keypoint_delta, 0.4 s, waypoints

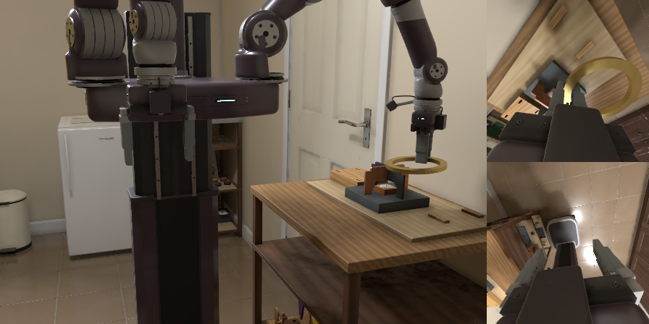R -148 176 808, 0 100 0, -95 0 -32, 94. L 466 268 1199, 0 100 0, -58 0 -82, 17. Base. Camera 426, 0 23 97, 100 0 0

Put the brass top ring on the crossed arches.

R500499502500501499500501499 L474493626509499514489499485
